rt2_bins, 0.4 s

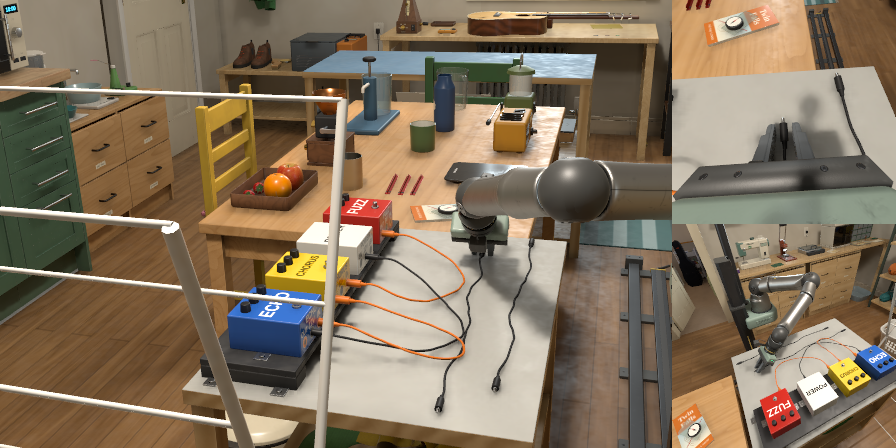R -149 -476 16, -67 -3 -75, -4 100 -1, 23. Base. Camera 1487 -242 712, -88 -30 -36, -31 95 -4

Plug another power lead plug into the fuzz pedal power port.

0 129 128 128 128 128 128 255 128 128 128
